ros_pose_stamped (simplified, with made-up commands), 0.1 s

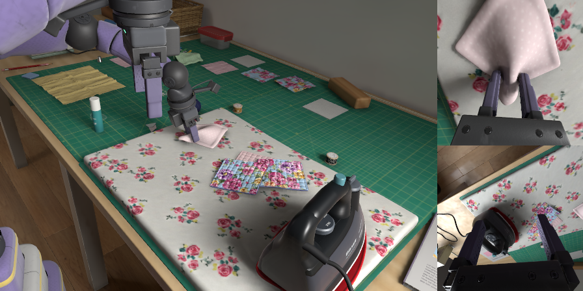R 339 -197 330, 0 0 -100, 0 100 0, 68. L 514 137 41, 26 3 -97, 14 -99 1, 24. Camera 260 -617 530, 34 77 -55, 93 -37 5
right_pose: {position: {x: 0.3394, y: -0.1971, z: 0.3297}, orientation: {x: 0.000, y: -1.000, z: -0.001, w: 0.001}}
right_gripper: {position: 0.0680}
left_pose: {position: {x: 0.5140, y: 0.1366, z: 0.0406}, orientation: {x: -0.989, y: -0.072, z: -0.131, w: 0.007}}
left_gripper: {position: 0.0243}

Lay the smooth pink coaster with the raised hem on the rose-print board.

right_pose: {position: {x: 0.3397, y: -0.1971, z: 0.3298}, orientation: {x: 0.000, y: -1.000, z: 0.000, w: 0.000}}
left_pose: {position: {x: 0.5127, y: 0.1370, z: 0.0359}, orientation: {x: -0.989, y: -0.072, z: -0.130, w: 0.007}}
left_gripper: {position: 0.0143}
